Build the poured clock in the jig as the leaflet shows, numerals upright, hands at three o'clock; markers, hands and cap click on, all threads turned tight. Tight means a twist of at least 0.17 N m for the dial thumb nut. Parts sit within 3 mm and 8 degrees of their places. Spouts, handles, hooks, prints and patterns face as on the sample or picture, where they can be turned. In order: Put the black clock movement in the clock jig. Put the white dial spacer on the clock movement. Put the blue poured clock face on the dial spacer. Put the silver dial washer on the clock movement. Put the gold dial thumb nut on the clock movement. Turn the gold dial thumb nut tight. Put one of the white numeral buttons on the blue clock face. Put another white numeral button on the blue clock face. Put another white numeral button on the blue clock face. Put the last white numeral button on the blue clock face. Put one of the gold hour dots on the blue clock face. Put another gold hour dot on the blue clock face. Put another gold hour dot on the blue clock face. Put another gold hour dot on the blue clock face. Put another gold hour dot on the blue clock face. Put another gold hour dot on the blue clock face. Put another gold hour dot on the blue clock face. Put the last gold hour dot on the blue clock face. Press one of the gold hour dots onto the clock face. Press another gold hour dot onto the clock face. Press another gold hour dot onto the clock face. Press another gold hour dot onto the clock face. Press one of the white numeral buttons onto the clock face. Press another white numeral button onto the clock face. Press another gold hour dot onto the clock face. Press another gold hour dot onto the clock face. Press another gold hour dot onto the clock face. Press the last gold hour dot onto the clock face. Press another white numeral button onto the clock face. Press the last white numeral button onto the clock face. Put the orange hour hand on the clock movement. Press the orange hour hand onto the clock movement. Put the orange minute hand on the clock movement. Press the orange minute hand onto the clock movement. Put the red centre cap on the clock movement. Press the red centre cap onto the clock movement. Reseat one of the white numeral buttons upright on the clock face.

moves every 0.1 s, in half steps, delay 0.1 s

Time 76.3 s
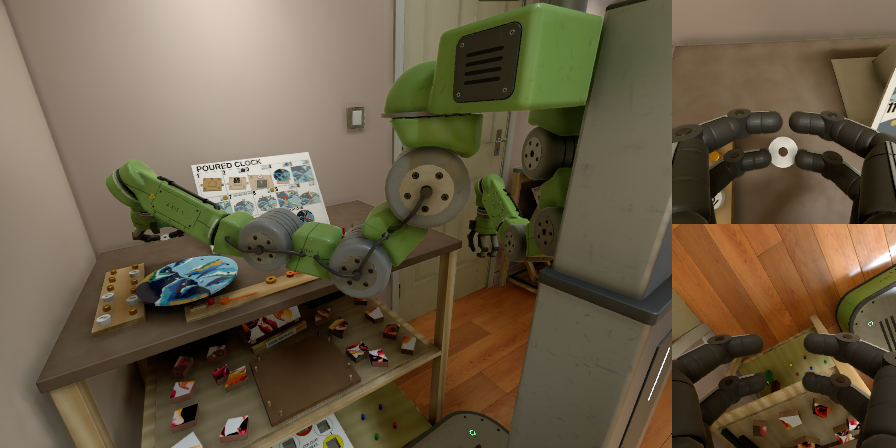C520 R627630501500600500501500400030t518477631i518523631m482523631r482477631e620586427 L381571439470566568592501540000t518509626i518494624m482482630r482517630e470555377

L594484508t500499501i500503499m500518490r500482490
L595492524t500503503i500498502m500512494r500488494
L594496532t500507504i500492504m500506497r500494498
L596498534t500509504i500488505m500501499r500499499
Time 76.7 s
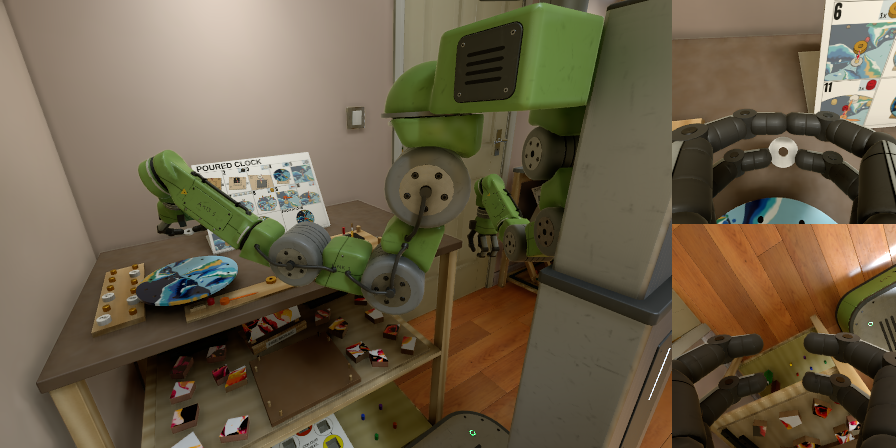C520 R627630501500600500501500400030t518477631i518523631m482523631r482477631e620586427 L400567439469566568592501540000t518508626i518495624m482482630r482517630e484562376

L596496532t500503501i500496502m500507496r500493497
L594496532t500495498i500506497m500513493r500487493
Re500498500 L592498533500502498500t500489493i500516490m500520487r500480488e548528507
L585498530t500488492i500517488m500524484r500476484
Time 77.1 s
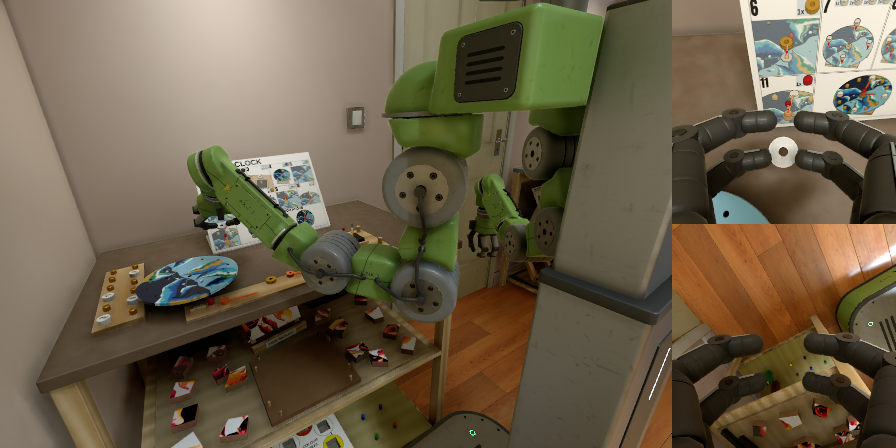C520 R627630501500600500501500400030t518477631i518523631m482523631r482477631e620586427 L420567446469566568592501540009t518513628i518488628m482482630r482517630e497567377

L566498522t500493496i500510494m500523486r500477486
L545498516t500498500i500503498m500518489r500482489
L523500507t500503503i500498502m500513494r500488494
L506500501t500507504i500492504m500507497r500494497
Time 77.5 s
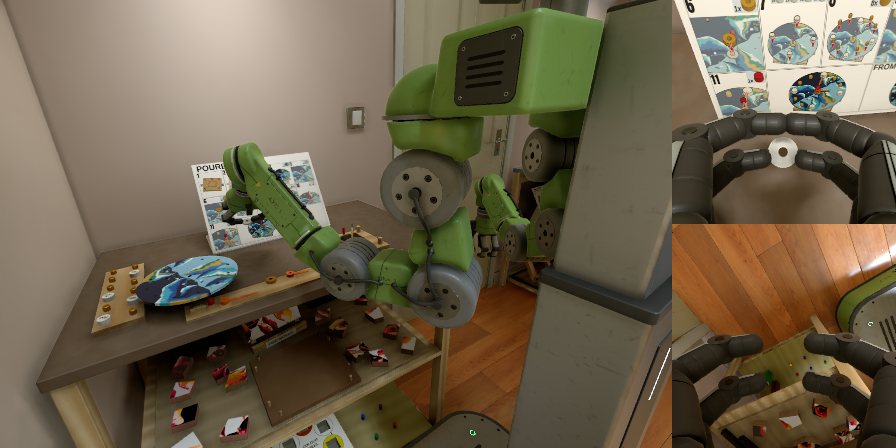C520 R627631501500600500501500400030t518477631i518523631m482523631r482477631e620586427 L433566451470567568592501540000t518507625i518495624m482482630r482517630e505571377

Lt500509504i500488505m500501499r500499499
Lt500505502i500493503m500504498r500497498
Lt500498499i500503498m500510495r500490495
Lt500490494i500514491m500518489r500482489
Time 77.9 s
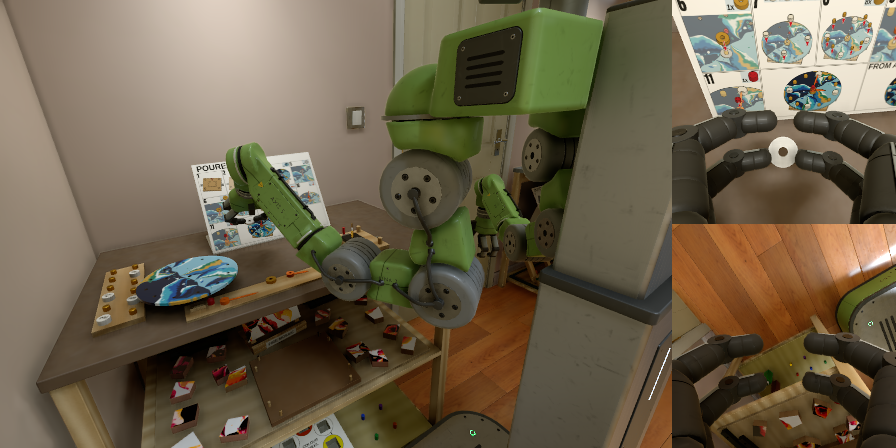C520 R627631501500600500501500400030t518477631i518523631m482523631r482477631e620586427 L435566452470567568592500540012t518514629i518487628m482482630r482517630e505571377

R502496498 Lt500485490i500521485m500526482r500474483
R502492498 Lt500489493i500516489r500475483
R500490500 Lt500495498i500508496m500524485r500477486
R500486500 L502500498t500499501i500504499m500518489r500482490
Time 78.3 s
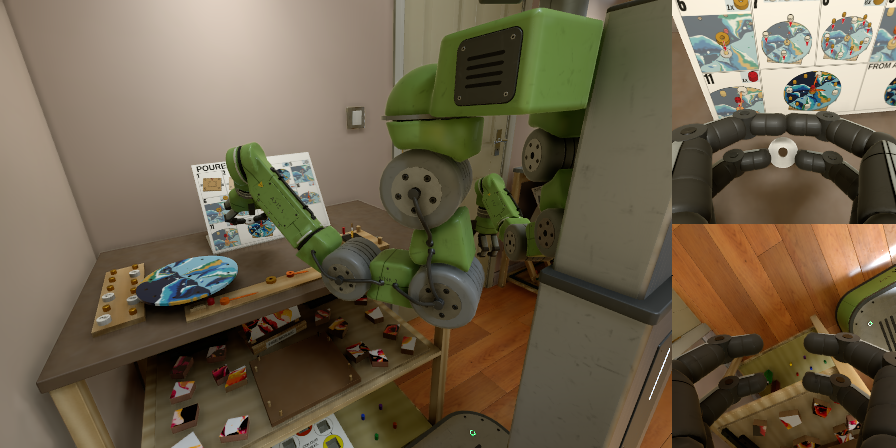C520 R627630501500600500501500400030t518477631i518523631m482523631r482477631e620585426 L435566452471567568592500539000t518507624i518495623m482482630r482517629e505571377

R500484498e500484500 Lt500503503i500498502m500513494r500488495
R502480498e500478500 Lt500507504i500492504m500506497r500494498
R502480498e500480500 Lt500509504i500488505m500501499r500499499
R502486498e500484500 Lt500504501i500494502m500506497r500494497
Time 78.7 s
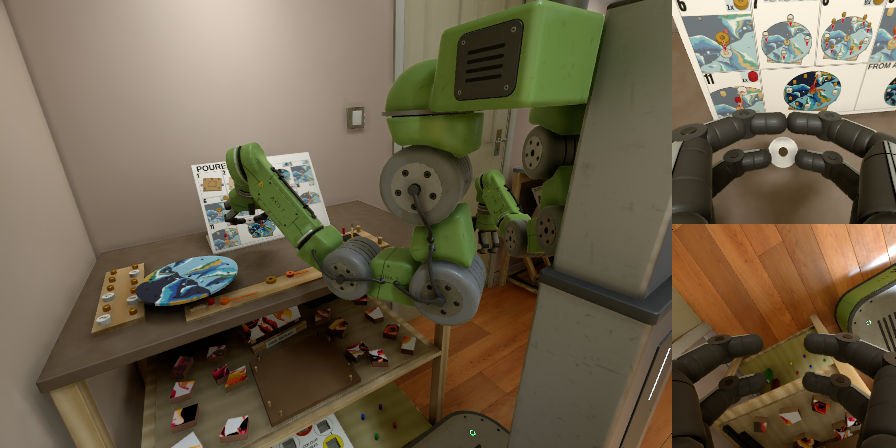C520 R627627501500600500501500400030t518477631i518523631m482523631r482477631e620582427 L435566452471567568592500539000t518509626i518494625m482482630r482517630e506571377

R500486498e500486500 Lt500496497i500505496m500513493r500487493
R500486500e500488502 Lt500489493i500516490m500520488r500481488
R500490500e500492502 Lt500490495i500514492r500480488
R502492498e500494500 Lt500495498i500508496
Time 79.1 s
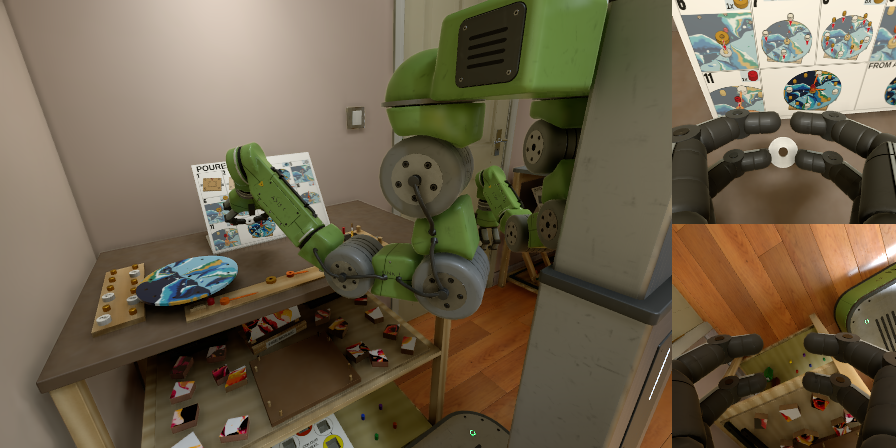C520 R627623501500600500501500400030t518477631i518523631m482523631r482477631e620579427 L435567452471567568592500539001t518510626i518492624m482482630r482517630e507569376

R502494498e500494500
R502494500 Li500506497
R500496500
hold
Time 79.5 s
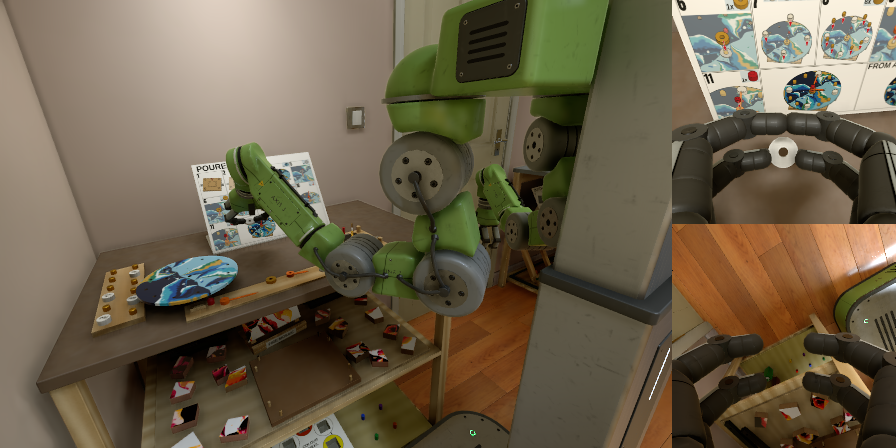C520 R627622501500600500501500400030t518477631i518523631m482523631r482477631e620578427 L435567452471567568592500539000t518507625i518495624m482482630r482517630e507569376

hold
Li500505496
Lt500498498
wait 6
Lt500500501i500501499m500517490r500483490
Lt500504502i500496502m500511494r500489494
Lt500508504i500490505m500505498r500495498
Lt500508504i500488505m500502499r500498499
Lt500501501i500497501m500508496r500492496
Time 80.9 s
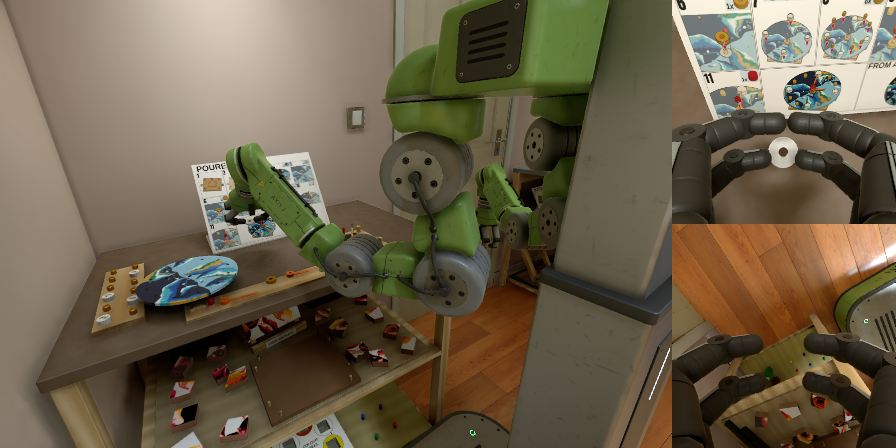C520 R627622501500600500501500400030t518477631i518523631m482523631r482477631e620578427 L435567452471567568592500539003t518511627i518492626m482482630r482517630e507569376

L502494498t500493496i500509494m500516491r500484491
L502484498t500485491i500520487m500524484r500476484e493498505
Re500500502 L504472499t500487491i500519487m500526482r500474482e485500510
L516464502t500493496i500511494m500525483r500475483
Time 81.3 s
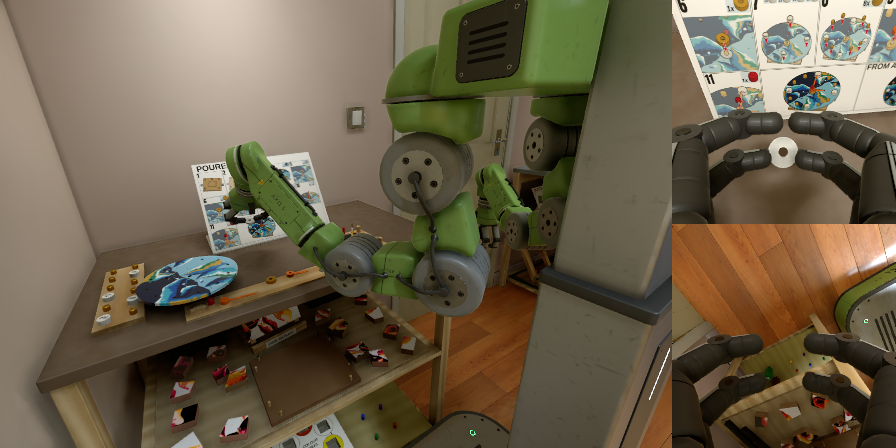C520 R627622501500600500501500400030t518477631i518523631m482523631r482477631e620578427 L435566452471567568592500539003t518510626i518491625m482482630r482517630e507569376

L537468503496502499500t500498500i500506498m500520488r500480488
L568482506493506497500t500502502i500500501m500515492r500485492
L593496510491508495500t500506503i500494503m500509496r500491496
L603502511489508496500t500509504i500488505m500502499r500498499
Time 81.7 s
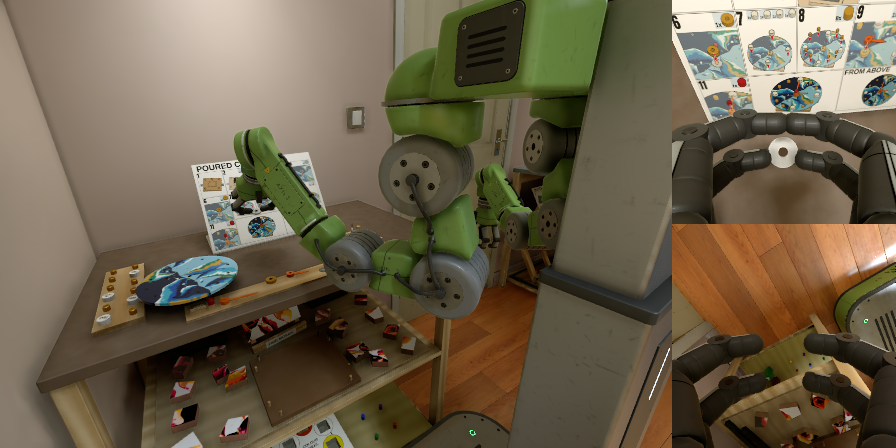C520 R627622501500600500501500400030t518477631i518523631m482523631r482477631e620578427 L443560453472569567593500538000t518507625i518495624m482482630r482517630e508567378

L605504511489508496500
L603504511489508496500t500501500i500499500m500509496r500492496
L601504511489508496500t500491496i500512493m500516491r500484491
L601504511489508496500t500485491i500522485m500525483r500476483
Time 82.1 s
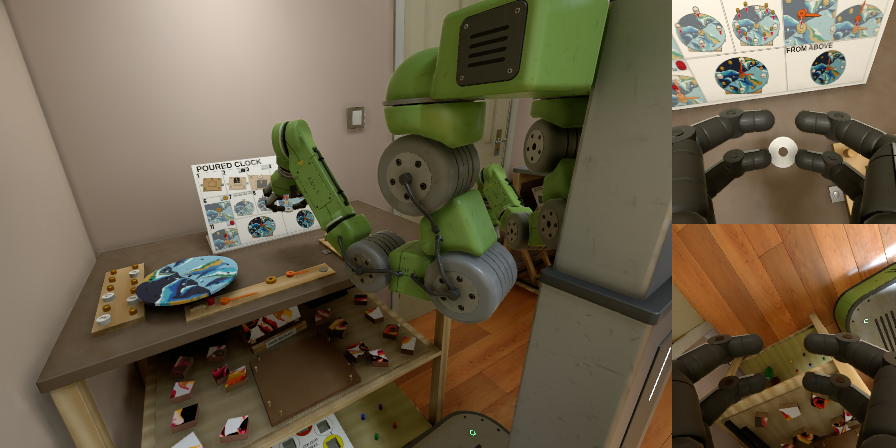C520 R627622501500600500501500400030t518477631i518523631m482523631r482477631e620578427 L465560455478574563594501533015t518515629i518485629m482482630r482517630e517568377

L603504511489508496500t500486492i500520486m500527481r500473481
L605504511489508496500t500493496i500511493m500526482r500474482
L603508511489508496500t500497500i500507497m500521487r500479487
L597512512489506496500t500501501i500501499m500516491r500484491
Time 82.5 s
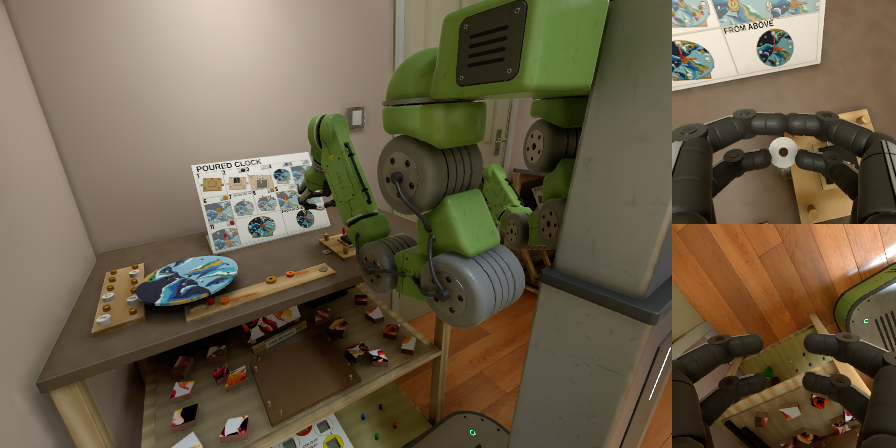C520 R627622501500600500501500400030t518477631i518523631m482523631r482477631e620578427 L488562458482579558596501528000t518507624i518495624m482482630r482518630e524570377

L582520510491506495500t500505503i500496502m500510495r500490495
L557532506493506497500t500509504i500490504m500504498r500496498
L535540501t500508504i500489505m500502499r500498499
L516540500498502498500t500501500i500498501m500508496r500492496
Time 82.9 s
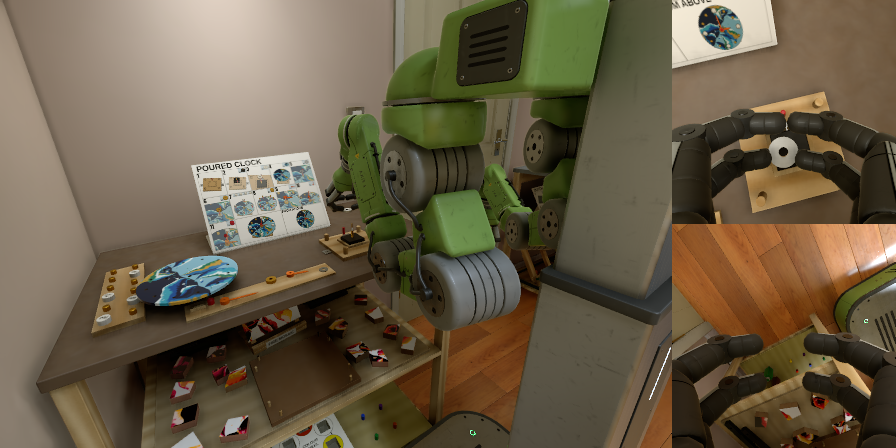C520 R627622501500600500501500400030t518477631i518523631m482523631r482477631e620578427 L504565460486583554597501524000t518510627i518493625m482482630r482517630e528571377

L506530499t500493496i500510495m500515492r500485492
L502514498t500486491i500519487m500523485r500477485
Lt500488493i500518488m500525483r500475483
Lt500494497i500509494m500524484r500476484
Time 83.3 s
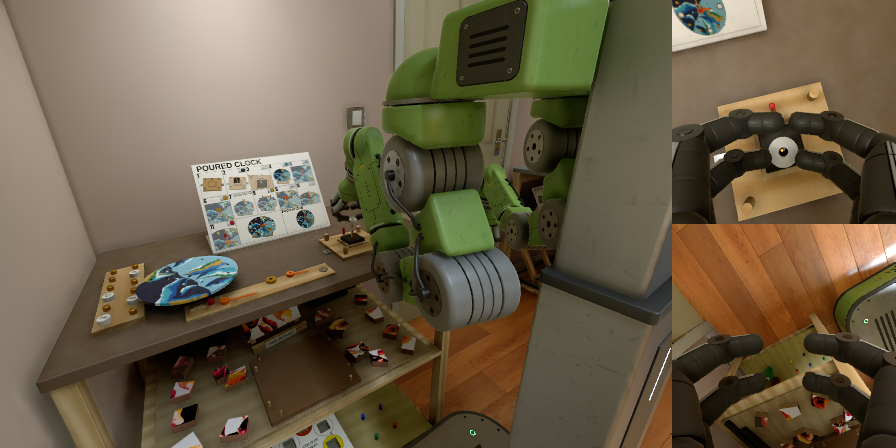C520 R627622501500600500501500400030t518477631i518523631m482523631r482477631e620578427 L507573461487584553597501523000t518508625i518495624m482482630r482518630e530575375

Lt500498500i500504498m500519489r500481489
L500502498t500503502i500499501m500514493r500487493
L500508498t500507504i500493504m500507497r500493497
L498514498t500510505i500488506m500501500r500499500
L498516498t500505502i500493503m500505497r500495497
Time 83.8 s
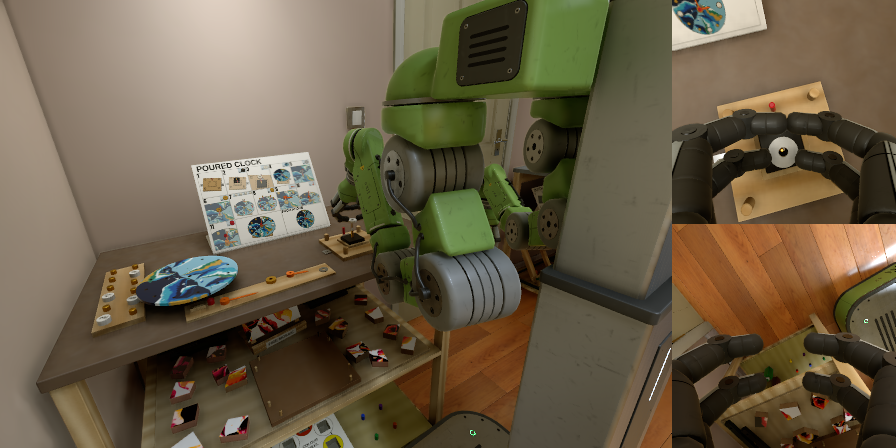C520 R627622501500600500501500400030t518477631i518523631m482523631r482477631e620578427 L507573461487584553597500523000t518509626i518495624m482482630r482517630e530575375

L500516498t500497498i500503497m500512494r500488494
L502518498t500489493i500515490m500519488r500481488
L500520498t500486491i500520486m500525483r500475483
L500522498t500490494i500514491
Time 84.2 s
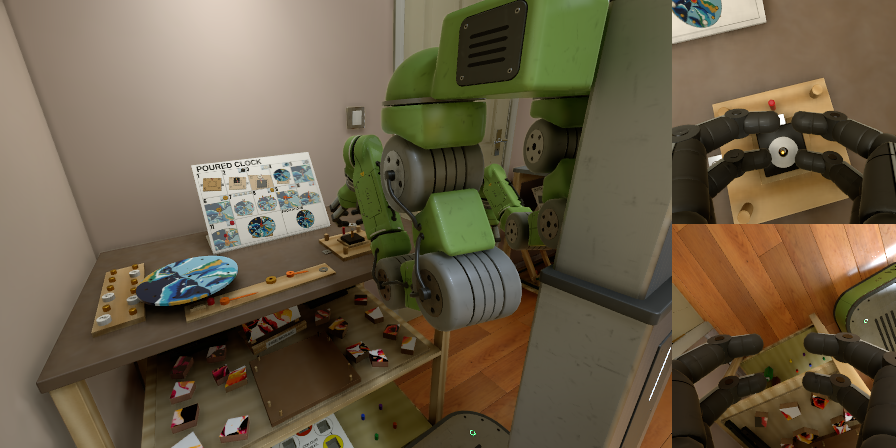C520 R627622501500600500501500400030t518477631i518523631m482523631r482477631e620578427 L507577461487584553597500523003t518511626i518492625m482482630r482517630e530578374

L500522498t500496499i500507497m500522486r500478486
L500522498t500500502i500502500m500517491r500484491
L500522498t500504503i500496502m500511495r500489495
L502518498t500508504i500490504m500505498r500496498
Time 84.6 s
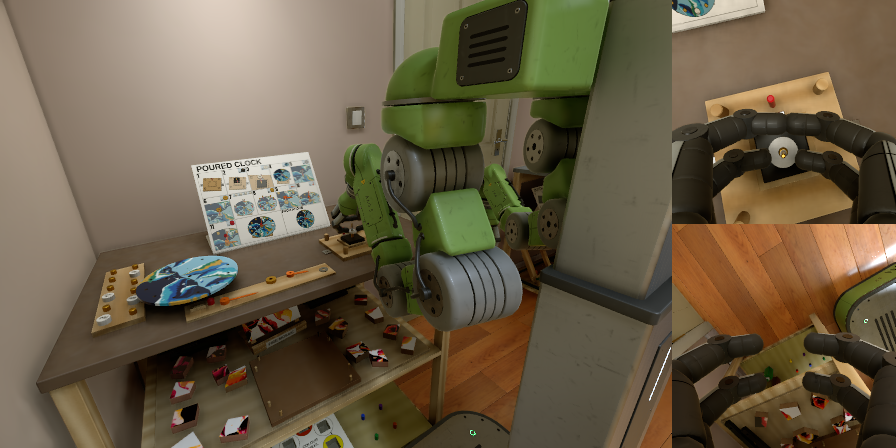C520 R627622501500600500501500400030t518477631i518523631m482523631r482477631e620578427 L507582461487584553597500523000t518507625i518495624m482482630r482517630e530581372

L500514498t500508504i500489505m500502499r500498499
L500508498t500501501i500498501m500509496r500492496
Lt500493496i500509494m500516491r500485491
Lt500487492i500519488m500523485r500477486
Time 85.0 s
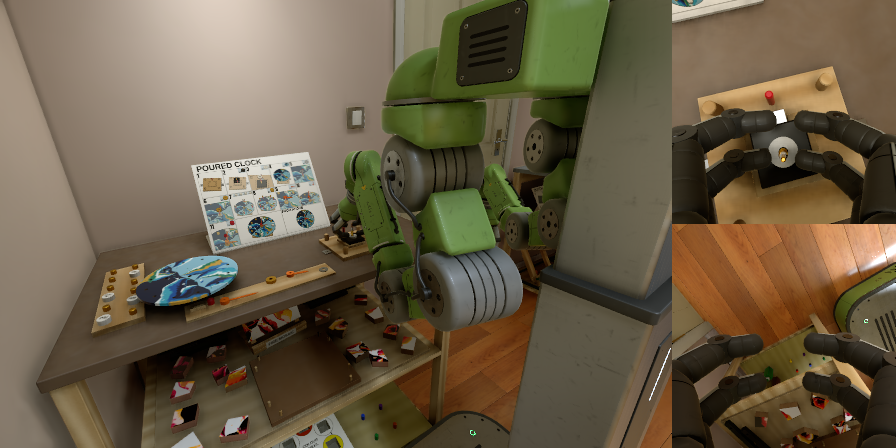C520 R627622501500600500501500400030t518477631i518523631m482523631r482477631e620578427 L507586461487584553597500523013t518515629i518486628m482482630r482517630e531582370

Li500515490r500477485
Lt500495497i500509495r500478486
Lt500501501i500501500m500515492r500486492
Lt500511505i500488505m500501498r500499498
Lt500517507i500480507m500493501r500507501
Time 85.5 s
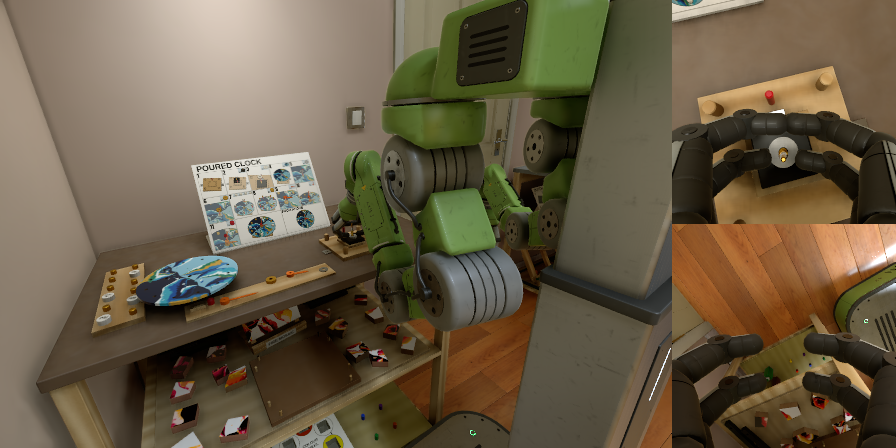C520 R627622501500600500501500400030t518477631i518523631m482523631r482477631e620578427 L507586461487584553597500523000t518507625i518495624m482482630r482517630e531582370

Lt500515505i500481506m500492501r500508501
Lt500509502m500491501r500509502
Lm500496501r500504501
Lm500499500r500501500
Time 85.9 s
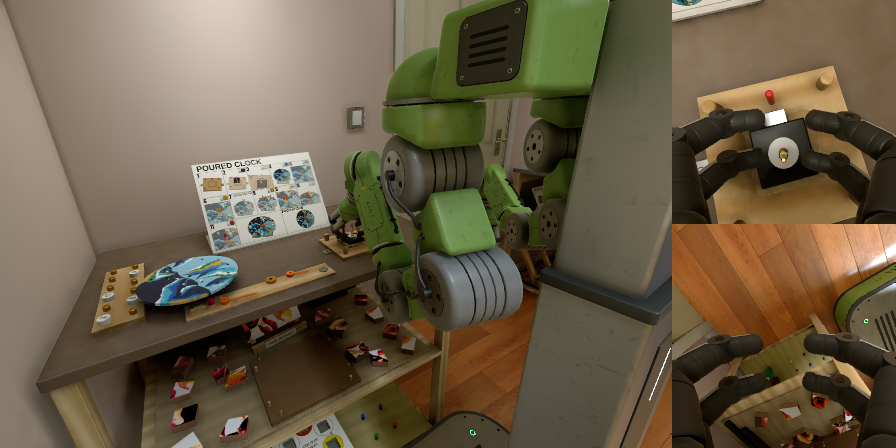C520 R627622501500600500501500400030t518477631i518523631m482523631r482477631e620578427 L507586461487584553597500523032t518524631i518477630m482476631r482524630e531582370

hold
hold
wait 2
L502496498
R500492498 L502490498
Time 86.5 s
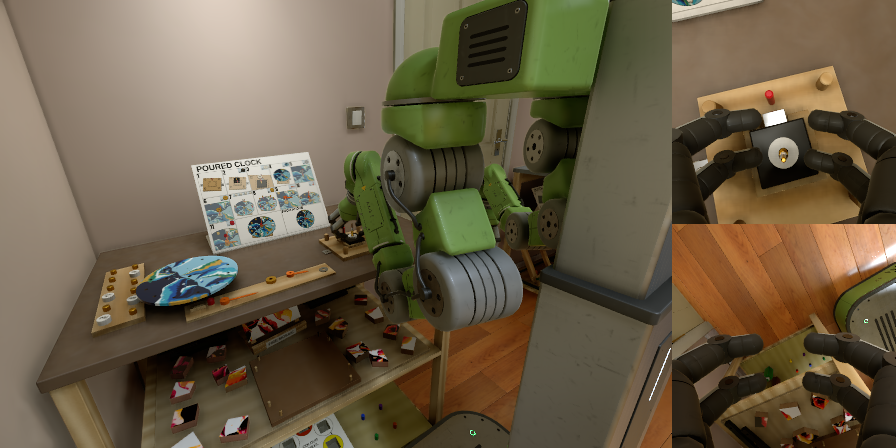C520 R627622501500600500501500400030t518477631i518523631m482523631r482477631e620578427 L507586461487584553597500523034t518525631i518475630m482474631r482525631e531582370

R500480498e500484500 L500482498e496500513
R500478498e500480500 L500478498e496496513
R500482498e500484500 L500480498e499490506
R500484498e502488500 L500486498e500488500
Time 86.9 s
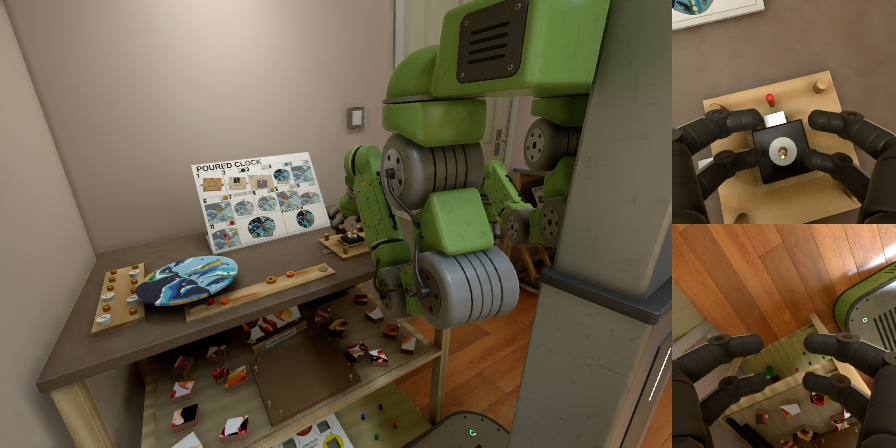C520 R627619501500600500501500400030t518477631i518523631m482523631r482477631e620575427 L507582461487584553597500523034t518525631i518475630m482474631r482525631e530582372

R502488498e502490500 L500488498e500490500
R502490498e502490500 L500490498e500490500
R500488498e500490500 L500488498e500490500
R500486498e500488500 L500488498e500490500
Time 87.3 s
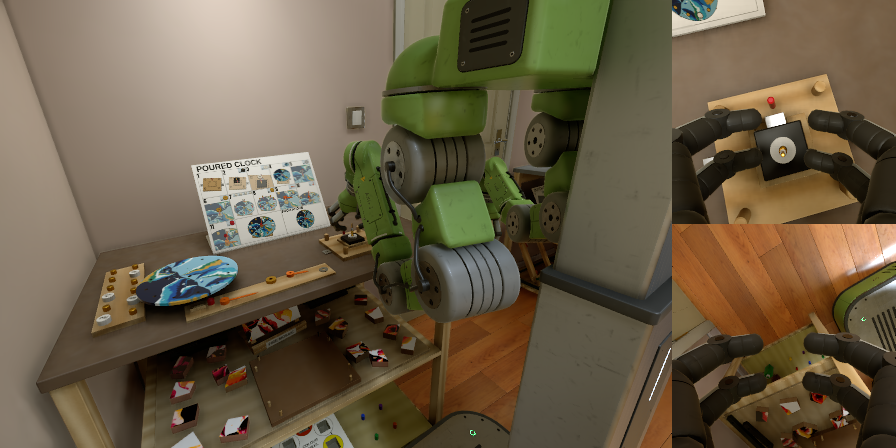C520 R627616501500600500501500400030t518477631i518523631m482523631r482477631e620573427 L507580461487584553597500523034t518525631i518475630m482474631r482525631e530579372

R500488498e500488500 L500488498e500490500
R500490498e500490500 L500488498e500490498
R500488498e500490500 L500488498e500488500
R500486500e500490500 L500488498e500490500
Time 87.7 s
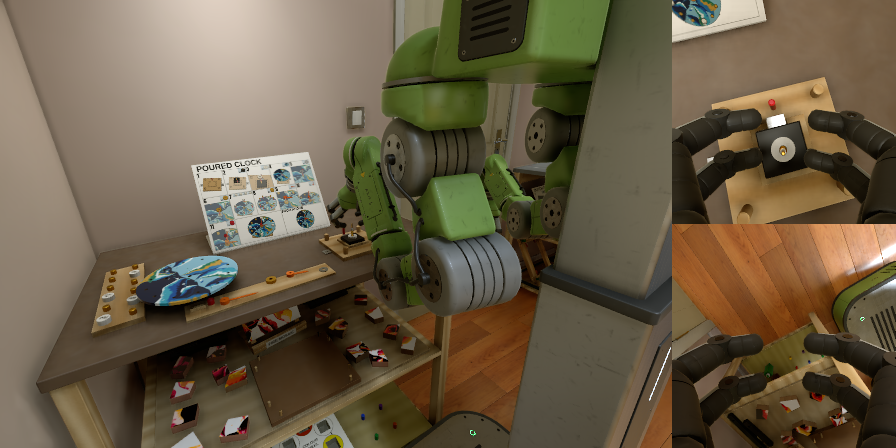C520 R627614501500600500501500400030t518477631i518523631m482523631r482477631e620570427 L507577461487584553597500523034t518525631i518475630m482474631r482525631e530577372

R500486500e500490500 L500488498e500490500
R500488498e500488500 L502488498e500490500
R500488498e502488498 L502486498e500488500
R500486498e502488500 L500486498e500488500
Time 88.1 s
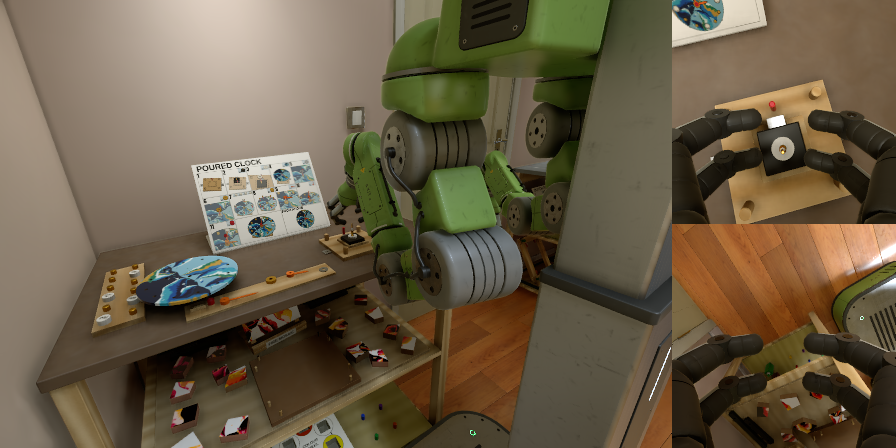C520 R627611501500600500501500400030t518477631i518523631m482523631r482477631e620568427 L507575461487584553597500523034t518525631i518475630m482474631r482525631e530574372

R502486498e502488500 L500486498e500488500
R500486498e502488500 L500488498e500488500
R500486498e500488500 L500486498e500488500
R500488498e500490500 L500488498e500490498
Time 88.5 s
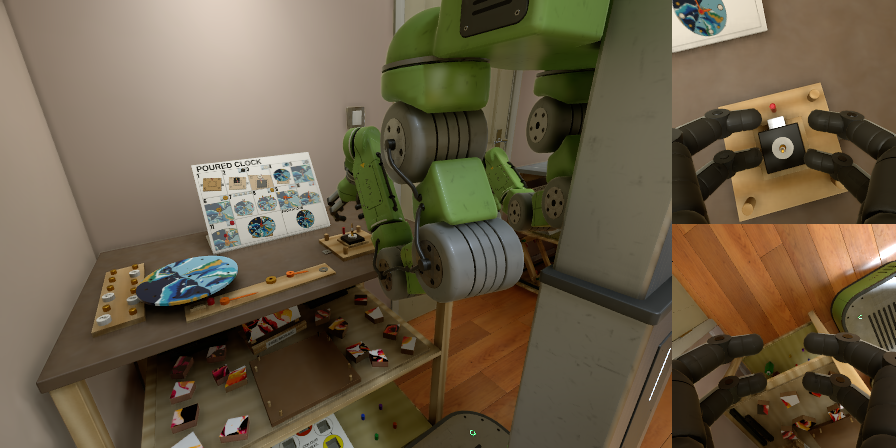C520 R627608501500600500501500400030t518477631i518523631m482523631r482477631e620565427 L507572461487584553597500523034t518525631i518475630m482474631r482525631e530572373

R500488498e502490500 L500488498e500490500
R500490498e500490500 L500490498e500490498
R500488498e502488500 L500488498e500490498
R500486498e502488500 L499486496e500488500
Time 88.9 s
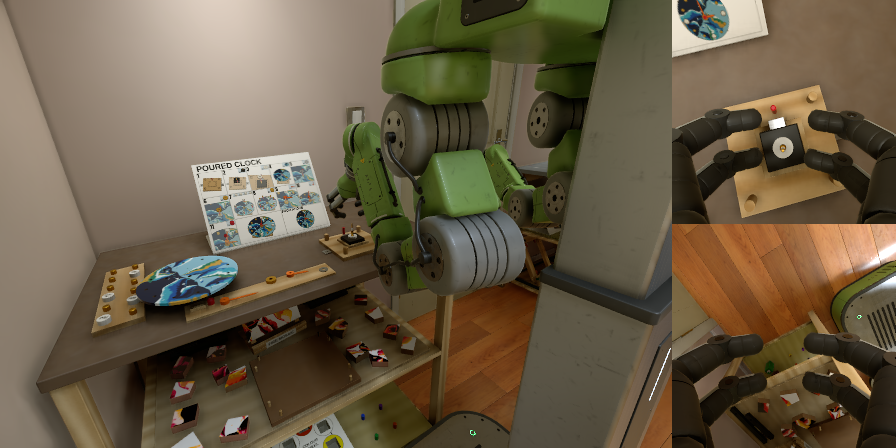C520 R627607501500600500501500400030t518477631i518523631m482523631r482477631e620563427 L507570461487584553597500523034t518525631i518475630m482474631r482525631e530569372

R502484498e502488500 L501486496e500488500
R502488498e502490500 L502488498e500490500
R500490498e498490500 L500492498e500492500
R500488498e500490500 L500490498e500490500
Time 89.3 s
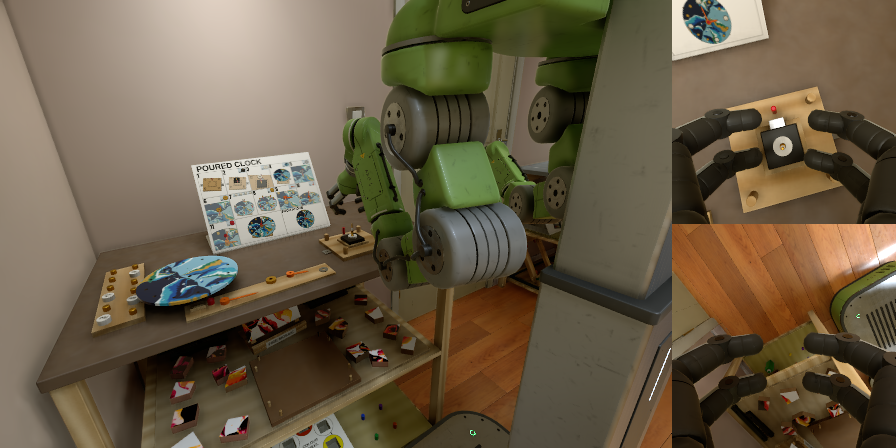C520 R627604501500600500501500400030t518477631i518523631m482523631r482477631e620560427 L507567461487584553597500523034t518525631i518475630m482474631r482525631e530567372

R500488498e500490500 L500488498e500490500
R500488498e500490500 L500486498e500490500
R500488498e500490500 L500488498e500490500
R500486498e500488500 L500488498e500490500
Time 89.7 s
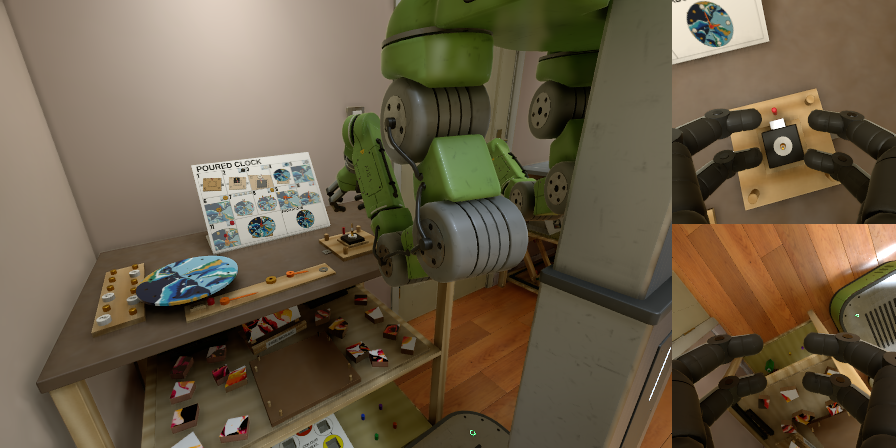C520 R627601501500600500501500400030t518477631i518523631m482523631r482477631e620558427 L507565461487584553597500523034t518525631i518475630m482474631r482525631e530564372

R500488498e500490500 L500490498e500490500
R500492498e500492500 L500490498e500492500
R500492500e500492500 L502492498e500492500
R500488498e500490500 L502488498e500490500
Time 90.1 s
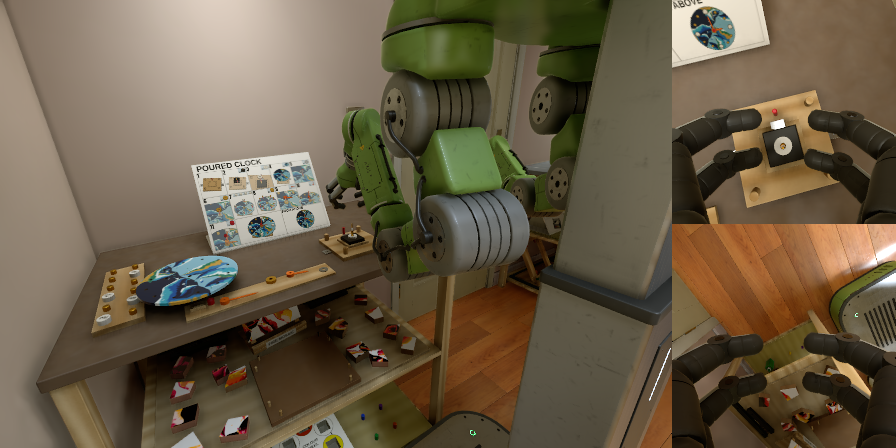C520 R627600501500600500501500400030t518477631i518523631m482523631r482477631e620556427 L507563461487584553597500523034t518525631i518475630m482474631r482525631e530562372

R502488498e502490500 L500488498e500490500
R502490498e502490500 L500490498e500492500
R500488498e500490500 L500488498e500490500
R500488498e500490500 L500488498e500490500
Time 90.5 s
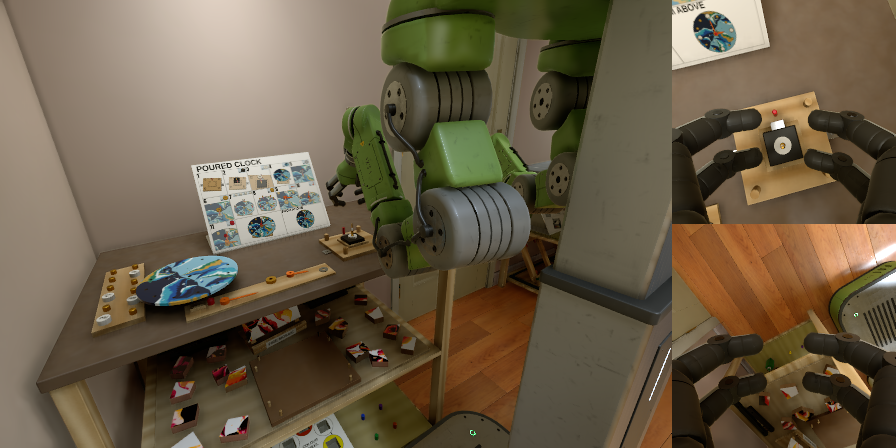C520 R627598501500600500501500400030t518477631i518523631m482523631r482477631e620554427 L507561461487584553597500523034t518525631i518475630m482474631r482525631e530560372

R500486498e500490500 L499488496e500490500
R500488498e500490500 L499490496e500490500
R500490498e500490500 L500490498e500490498
R500488498e500490500 L500488498e500490500
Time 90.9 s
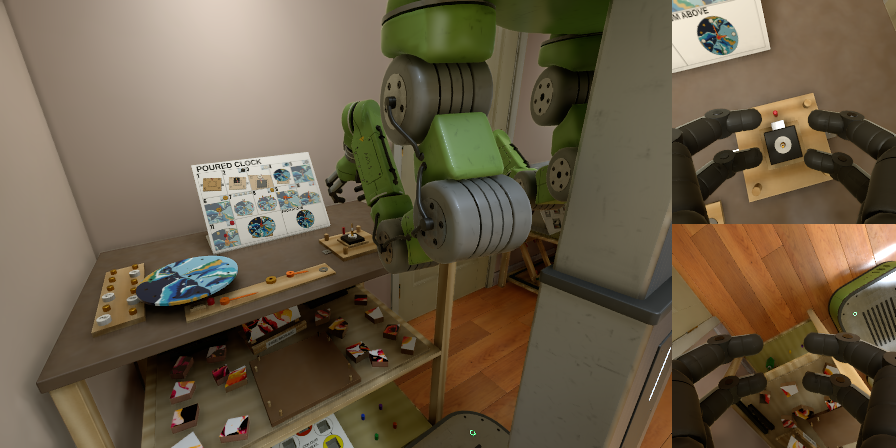C520 R627595501500600500501500400030t518477631i518523631m482523631r482477631e620552427 L507559461487584553597500523034t518525631i518475630m482474631r482525631e530558372

R500488498e500490500 L502488498e500490500
R500488498e500490500 L502488498e500490500
R500490498e500490500 L500490498e500490500
R500490498e502490500 L500490498e500492500
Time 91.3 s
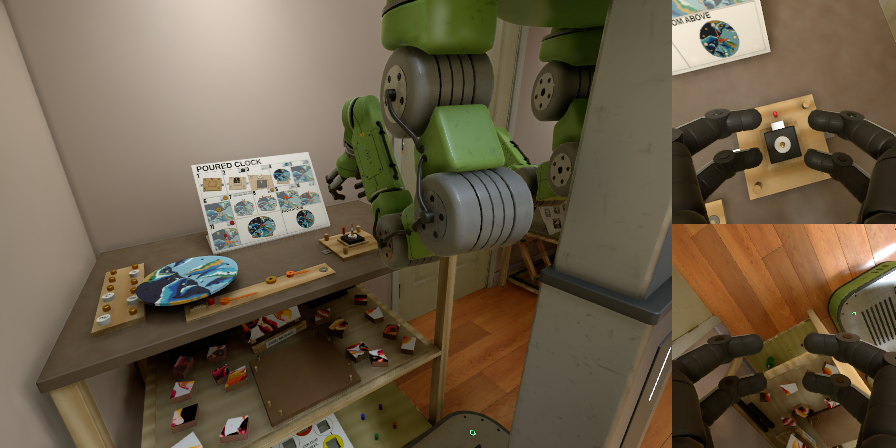C520 R627593501500600500501500400030t518477631i518523631m482523631r482477631e620549427 L507556461487584553597500523034t518525631i518475630m482474631r482525631e530556372

R500488498e502490500 L500488498e500490500
R502488498e502490500 L500488498e500490500
R502486498e502490500 L500488498e500490500
R500488498e500490500 L500490498e500492500
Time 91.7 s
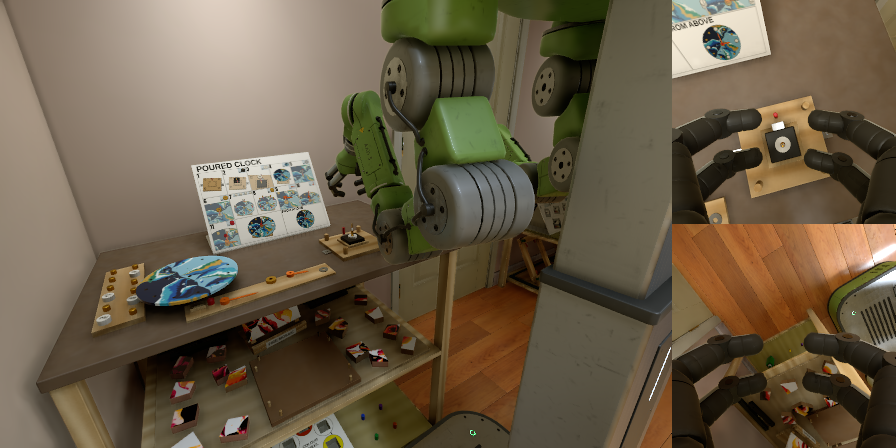C520 R627591501500600500501500400030t518477631i518523631m482523631r482477631e620547427 L507554461487584553597500523034t518525631i518475630m482474631r482525631e530553372

R500490498e500492500 L500490498e500492500
R500492498e500492500 L499492496e500492498
R500490498e500490500 L499490496e500490500
R500490498e500490500 L502490498e500490500
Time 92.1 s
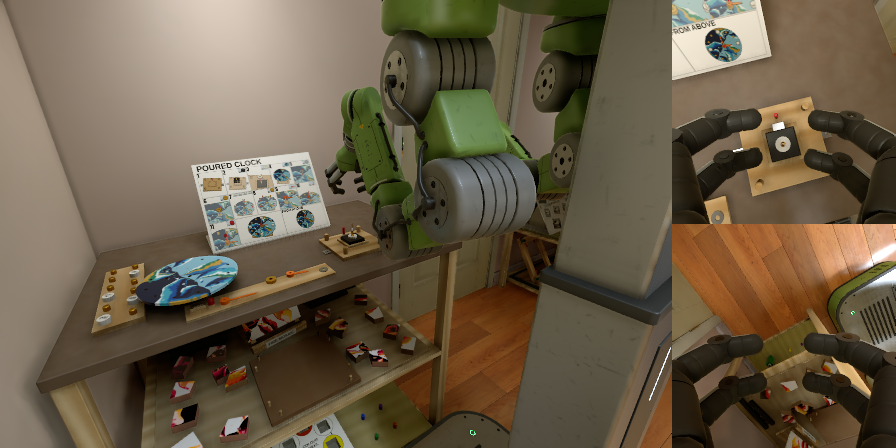C520 R627589501500600500501500400030t518477631i518523631m482523631r482477631e620545427 L507553461487584553597500523034t518525631i518475630m482474631r482525631e530552372

R500488498e500490500 L502488498e500490500
R500488498e500490500 L500488498e500490500
R500488498e500490500 L500488498e500490500
R500490498e502492500 L500490498e500492500
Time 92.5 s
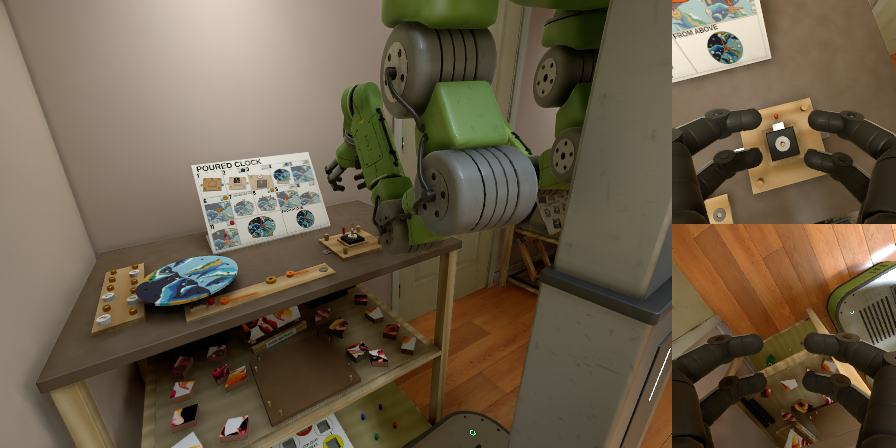C520 R627586501500600500501500400030t518477631i518523631m482523631r482477631e620543427 L507550461487584553597500523034t518525631i518475630m482474631r482525631e530549372

R502490498e502492500 L500492498e500492500
R502488498e502490500 L500490498e500492500
R500486498e500490500 L500486498e500490500
R500490498e500490500 L500488498e500490500
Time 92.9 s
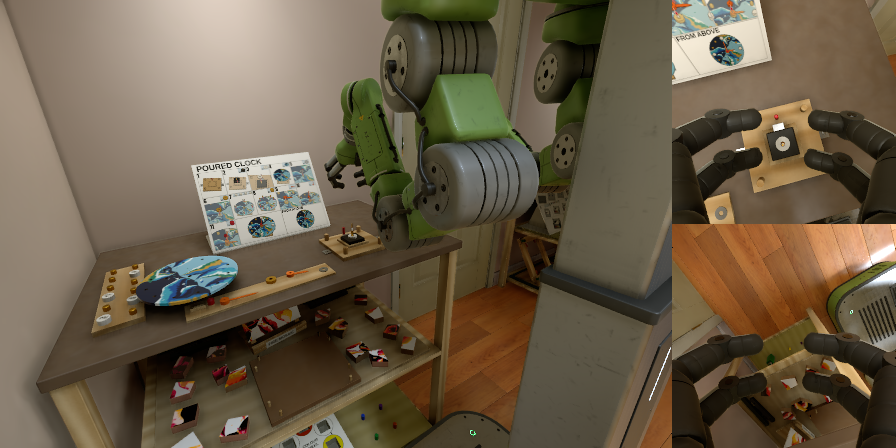C520 R627585501500600500501500400030t518477631i518523631m482523631r482477631e620541427 L507549461487584553597500523034t518525631i518475630m482474631r482525631e530547372

R500490498e500490500 L499490496e500490500
R500490498e500492500 L499492496e500492498
R500488498e500492500 L502490498e500492500
R500490498e500492500 L502490498e500492500
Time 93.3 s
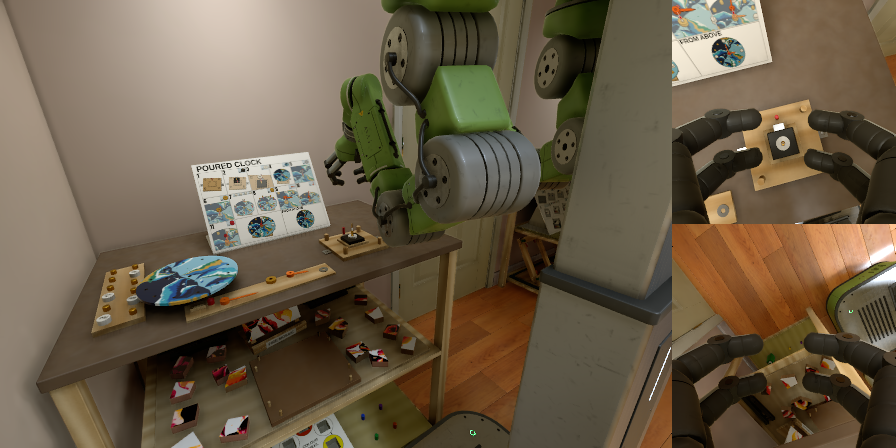C520 R627583501500600500501500400030t518477631i518523631m482523631r482477631e620539427 L507546461487584553597500523034t518525631i518475630m482474631r482525631e530545372

R500490498e500490500 L500488498e500492500
R500488498e500490500 L500488498e500490500
R500490498e500490500 L500490498e500492500
R500490498e502492500 L500492498e500492500
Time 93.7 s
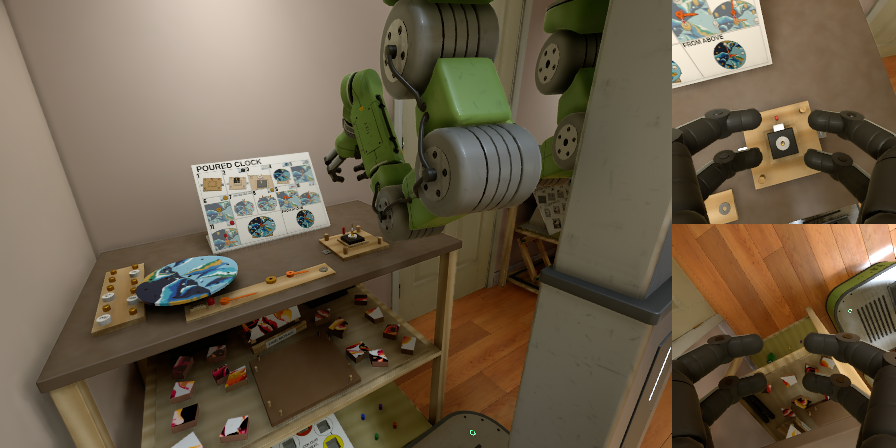C520 R627580501500600500501500400030t518477631i518523631m482523631r482477631e620537427 L507544461487584553597500523034t518525631i518475630m482474631r482525631e530543372

R502490498e502492500 L500490498e500492500
R502490498e502492500 L499490496e500492500
R500490498e500492500 L499490496e500492500
R500490498e500492500 L500490498e500492500
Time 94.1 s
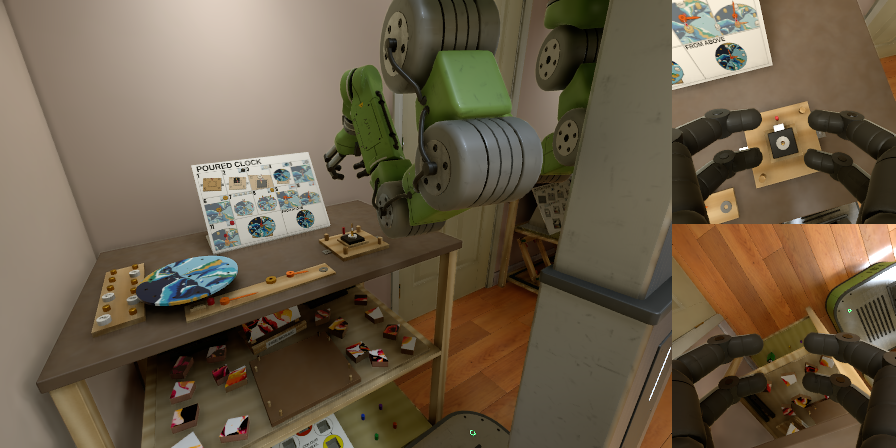C520 R627579501500600500501500400030t518477631i518523631m482523631r482477631e620535427 L507542461487584553597500523034t518525631i518475630m482474631r482525631e530541372

R500490498e500492500 L502492498e500492500
R500492498e500492500 L502492498e500494500
R500490498e500492500 L500492498e500492500
R500490498e500492500 L500490498e500492500
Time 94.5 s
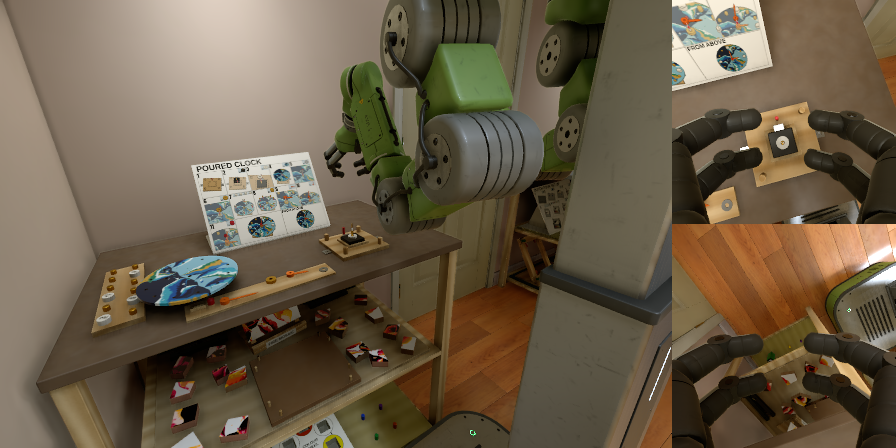C520 R627577501500600500501500400030t518477631i518523631m482523631r482477631e620533427 L507540461487584553597500523034t518525631i518475630m482474631r482525631e530540372

R500490498e500492500 L500490498e500492500
R500492498e500492500 L500492498e500492500
R500490498e502492500 L500490498e500492500
R502490498e502492500 L499492496e500494500
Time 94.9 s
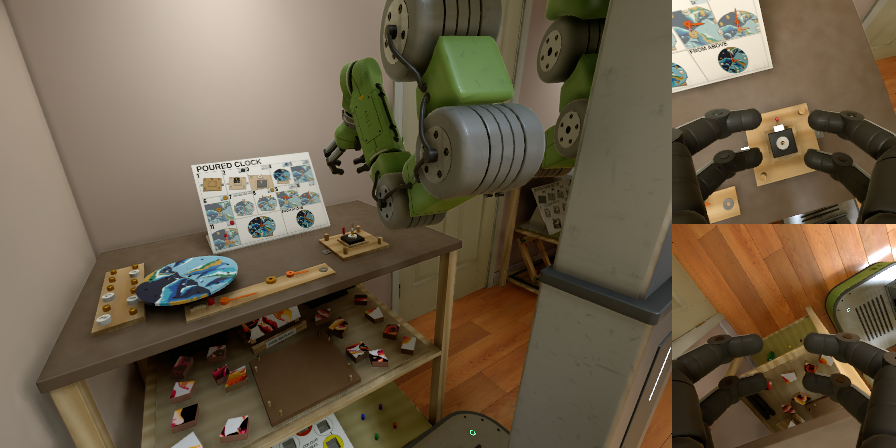C520 R627575501500600500501500400030t518477631i518523631m482523631r482477631e620532427 L507539461487584553597500523034t518525631i518475630m482474631r482525631e530538372

R502492498e502494500 L499492496e500494500
Re500496498 Le502496498
L502498498
hold
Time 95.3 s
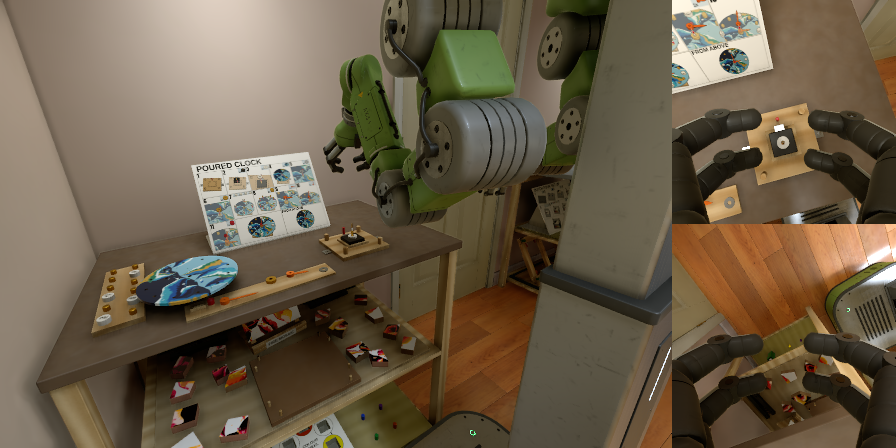C520 R627574501500600500501500400030t518477631i518523631m482523631r482477631e620530427 L507538461487584553597500523034t518525631i518475630m482474631r482525631e530537372

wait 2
Lt500503503i500497504m500497504r500503504
Lt500514511i500485512m500485512r500515512
Lt500529516i500467517m500467517r500533517
Lt500539513i500458512m500458512r500542512
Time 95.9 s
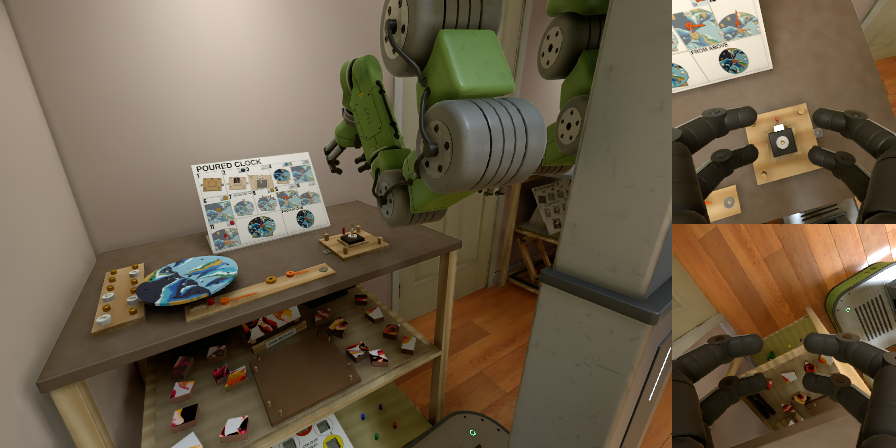C520 R627574501500600500501500400030t518477631i518523631m482523631r482477631e620530427 L507538461487584553597500523051t518534638i518467638m482466639r482534639e530536372

Lt500531505i500470505m500470505r500530505
Lt500521499i500481499m500482499r500519499
hold
hold
